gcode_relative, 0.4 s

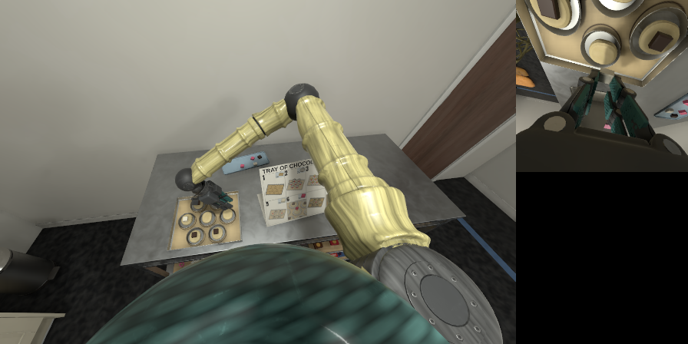R 550 -25 914, -11 -48 -87, 97 -24 1, 21. Base. Head -20 50. Camera 123 -26 1622, 60 -22 -77, -34 -94 0

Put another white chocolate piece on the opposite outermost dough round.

G91 G1 X-11.0 Y7.4 Z-14.4 A0.0 B0.1 C1.6 S18.3
